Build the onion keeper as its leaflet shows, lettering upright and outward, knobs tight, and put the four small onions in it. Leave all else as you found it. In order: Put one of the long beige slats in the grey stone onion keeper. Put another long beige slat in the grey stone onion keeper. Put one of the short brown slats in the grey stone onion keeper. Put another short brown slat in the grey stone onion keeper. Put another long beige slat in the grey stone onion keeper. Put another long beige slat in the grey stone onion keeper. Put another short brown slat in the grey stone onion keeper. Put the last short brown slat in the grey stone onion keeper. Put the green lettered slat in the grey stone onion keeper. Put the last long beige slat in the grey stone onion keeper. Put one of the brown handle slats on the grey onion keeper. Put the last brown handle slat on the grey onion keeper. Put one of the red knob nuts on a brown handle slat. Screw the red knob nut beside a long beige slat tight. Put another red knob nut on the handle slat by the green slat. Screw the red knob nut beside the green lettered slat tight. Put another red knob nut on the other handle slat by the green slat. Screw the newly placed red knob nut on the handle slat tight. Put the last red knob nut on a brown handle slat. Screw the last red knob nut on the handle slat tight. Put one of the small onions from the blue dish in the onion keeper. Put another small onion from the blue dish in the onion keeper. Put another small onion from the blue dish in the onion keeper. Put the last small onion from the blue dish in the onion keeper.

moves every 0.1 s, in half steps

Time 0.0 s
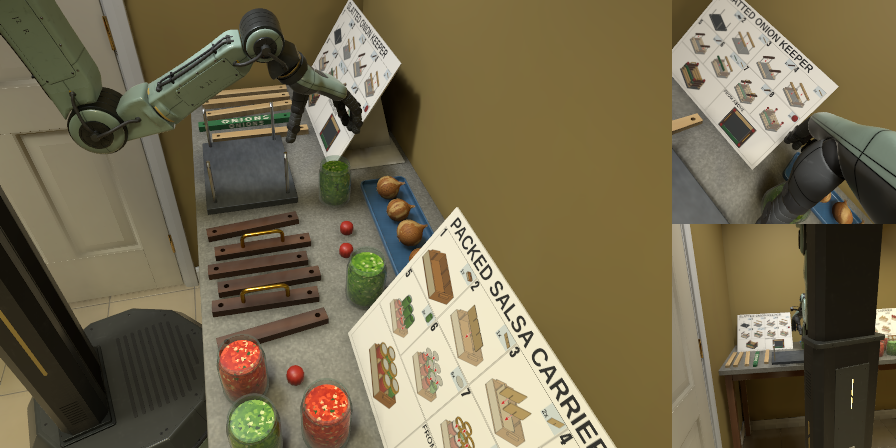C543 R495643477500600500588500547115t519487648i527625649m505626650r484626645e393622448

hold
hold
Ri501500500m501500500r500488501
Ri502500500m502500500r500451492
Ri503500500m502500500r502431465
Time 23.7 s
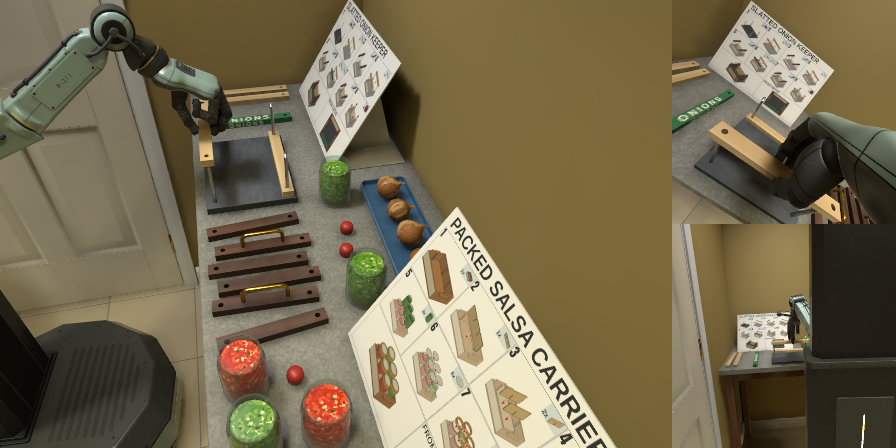C543 R432643478500600501597500523020t519535648i531575650m508575650r487552568e337625428

R500508500
R500504500
hold
hold
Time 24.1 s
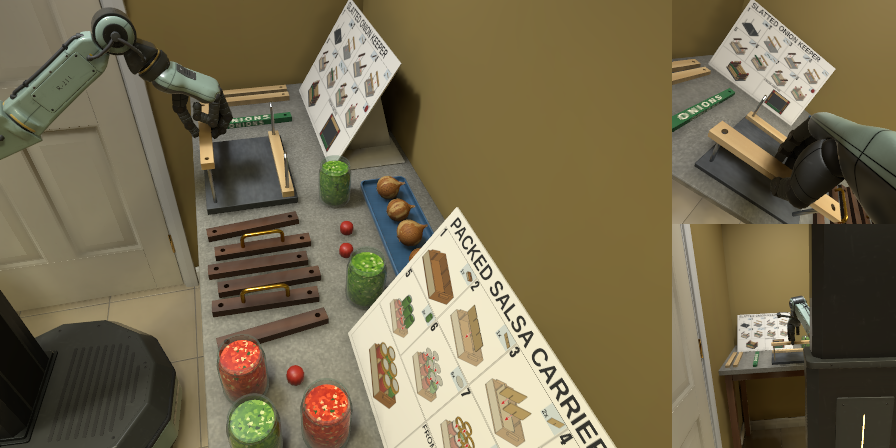C543 R432645478500600501597500523020t519535648i531575650m508575650r487552568e336625427

hold
R500504500500494500500
R500510500500492500500
R500510500501504502500
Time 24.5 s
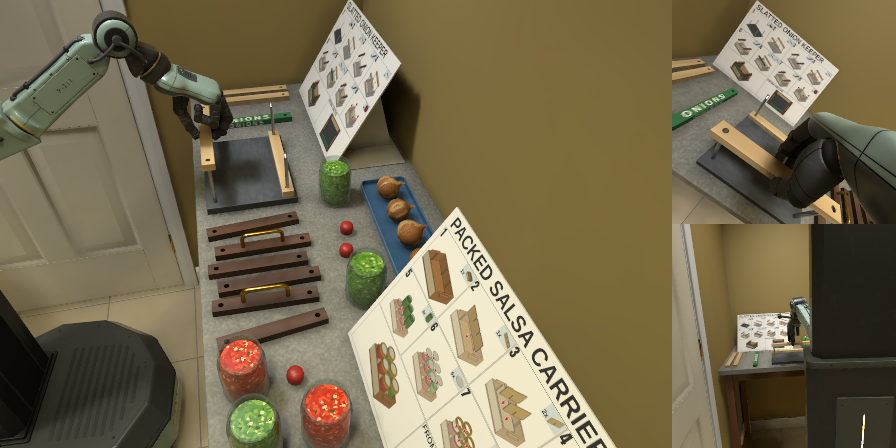C543 R432646478500600501597500526020t520535648i531575650m508575650r487552568e336625427

R500506500501512502500
R500506500500506500500
R500506500499496498500
R500504500
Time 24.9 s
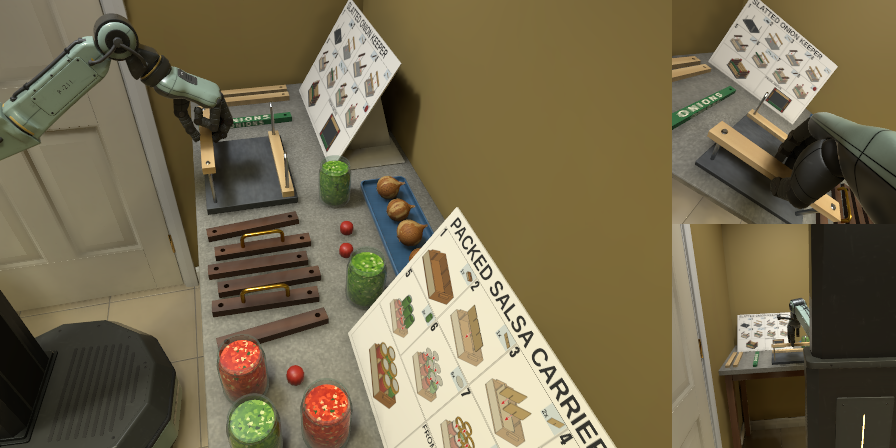C543 R432648478500600501597500523020t519535648i531575650m508575650r487552568e336625427

hold
hold
R500510500
R500524500
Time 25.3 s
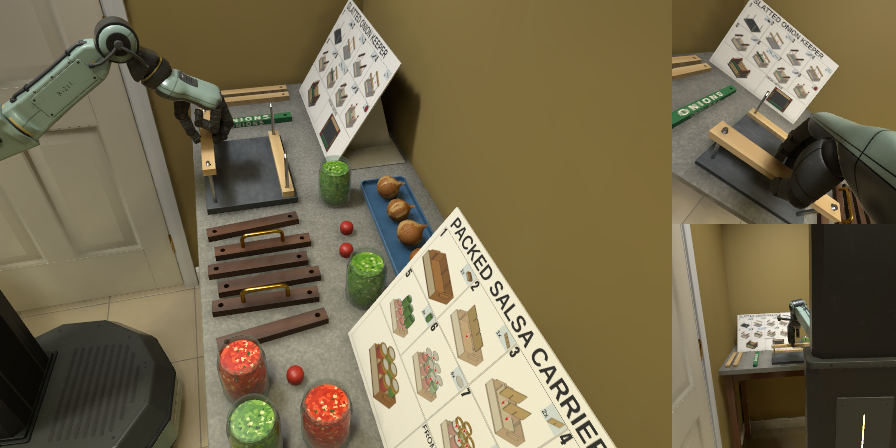C543 R432649478500600501597500523020t519535648i531575650m508575650r487552568e335625427

R499538498
R499546498
R500552500
R500552500
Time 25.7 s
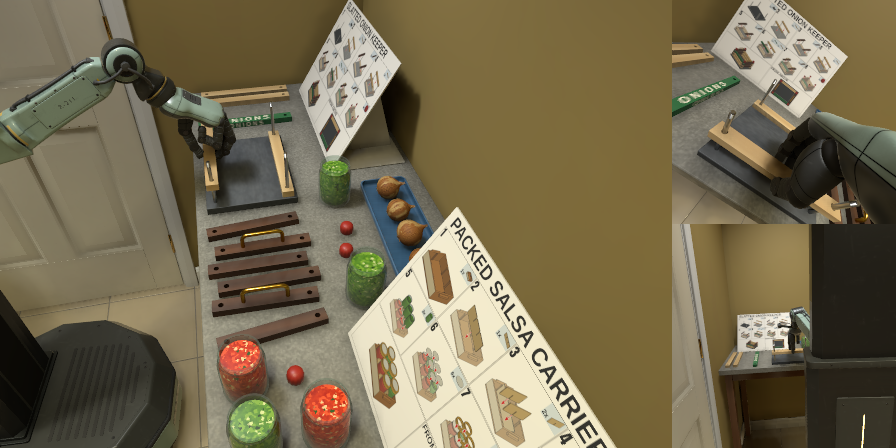C543 R432660478500600500597500523020t519535648i531575650m508575650r487552568e332625425

R500550500
R500546500
R498534501
R498522501t501517495i499492497m500492497
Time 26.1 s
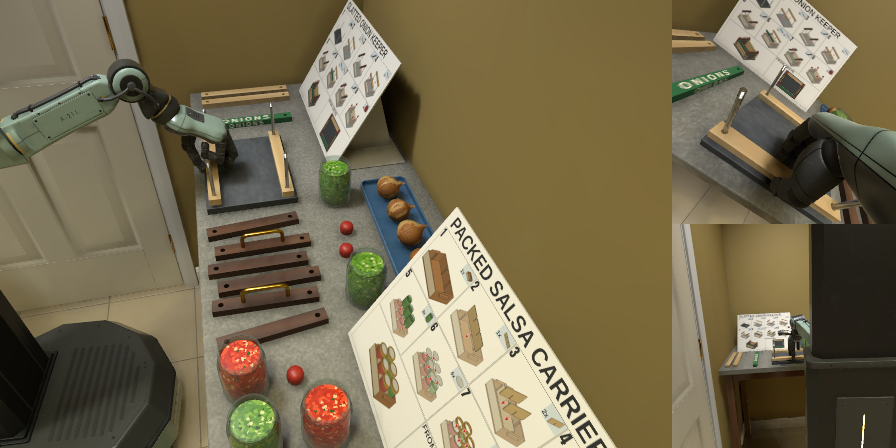C543 R432669478500600500597500523020t519535648i531575650m508575650r487552568e330625424

R500510500t500506499i500497499m500497499
Rt500499500i500501500m500501500
hold
Ri500501500m500501500
Rt500499500i500501500m500501500
Rt500498500i500503500m500503500
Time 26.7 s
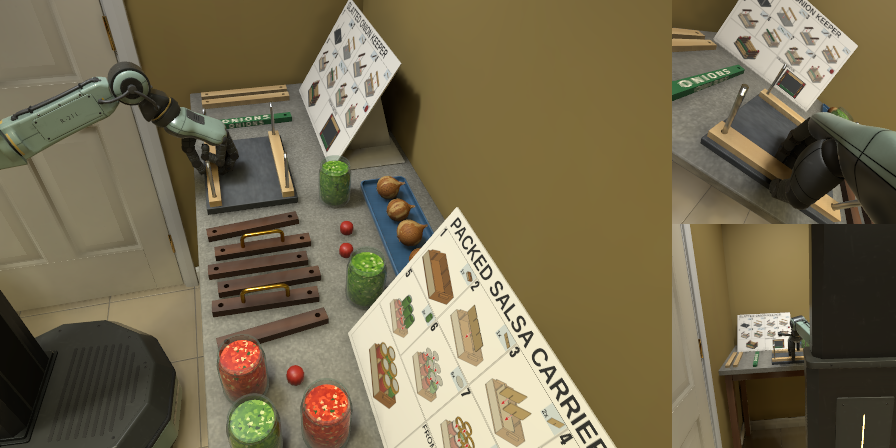C543 R432670478500600501597500523025t519533649i531577650m508577650r487552568e330625424

Rt500494500i500508500m500507500r500498503
Rt500495500r500499506
Rt500498500r500499506
Rt500501500m500501500r500499506
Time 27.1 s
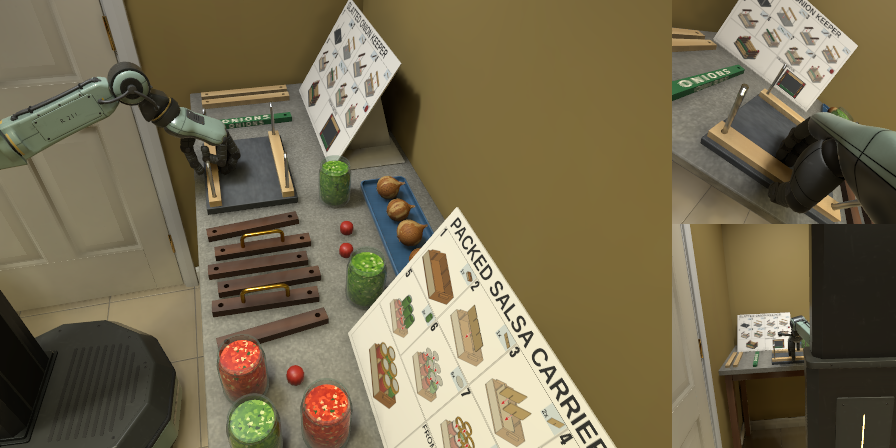C543 R432670478500600501597500523037t519528649i531584650m508583650r487551573e330625423

Rr500498505
Rr500498505
Rr500499503
Ri500499500
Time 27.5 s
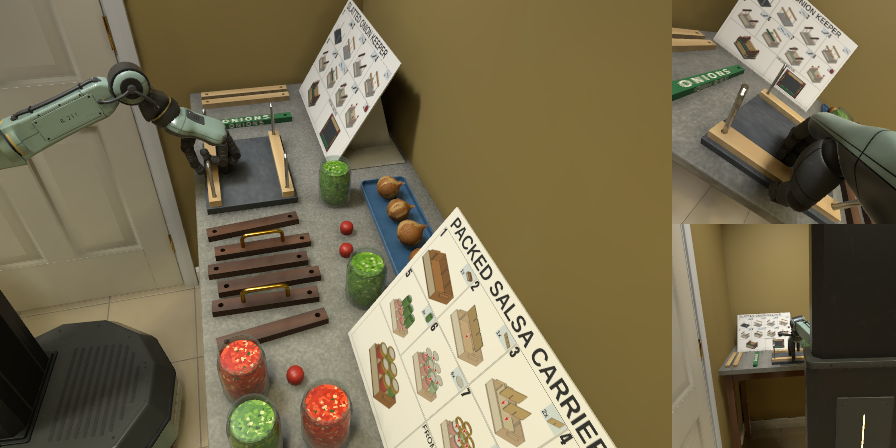C543 R432670478500600501597500523036t519529649i531584650m508583650r487548580e330625423

hold
R500490500e501490502
R500474500e501472502
R500458500e501460502
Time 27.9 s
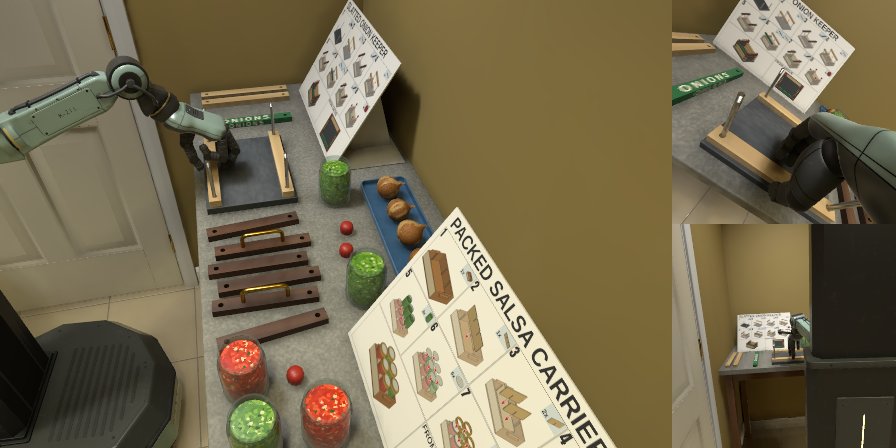C543 R432666478500600501597500523035t519529649i531583650m508583650r487548580e330622424

R500452500e501458502
R500452500e503460501
R500458500e501460502
R500474500e500462500
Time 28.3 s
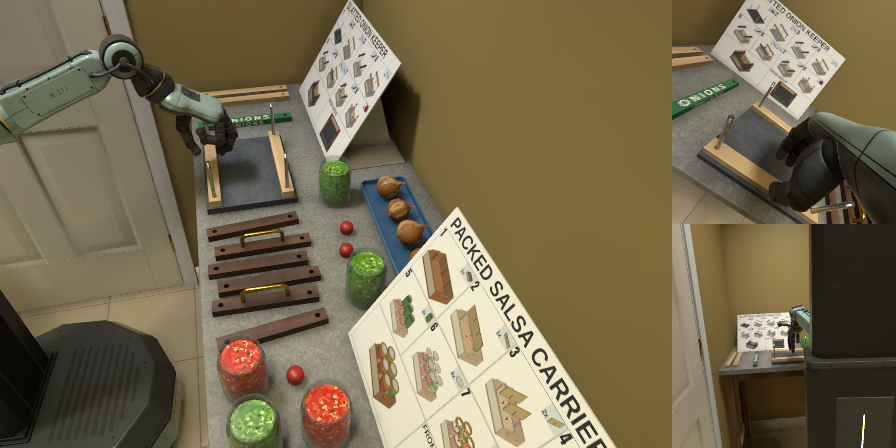C543 R432656478500600501597500523035t519529649i531583650m508583650r487548580e330613424

hold
hold
hold
hold
R500498500
